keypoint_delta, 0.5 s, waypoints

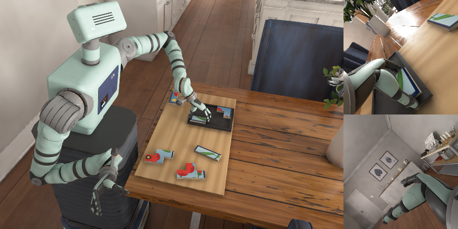R -152 750 500, 67 -13 -73, -74 -2 -68, 81, tips 13 -10 103, 18 89 104, 3 90 105. L 168 933 1121, 1 100 0, -97 1 24, 81, tips 13 10 103, 18 -89 104, 3 -89 105. Base. Camera 1733, 2 63 78, 100 -3 0

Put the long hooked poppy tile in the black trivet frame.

R500500500500500500500500500 L500489500t500500500i500500500m500500500
